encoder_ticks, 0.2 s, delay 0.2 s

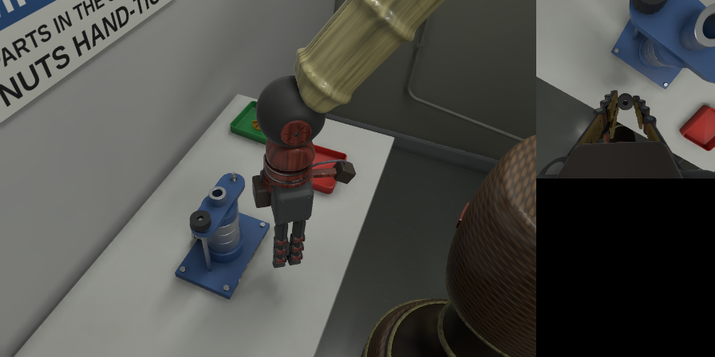R joints -42 13 36 94 1 37 -5, 428 359 90, 0 0 -100, 72 -69 -1, 30. Torso joints 261. Camera 229 692 670, 39 -56 -73, -82 -57 0
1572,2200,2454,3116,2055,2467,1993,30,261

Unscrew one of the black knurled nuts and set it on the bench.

1572,2251,2486,3100,2054,2396,2110,24,261
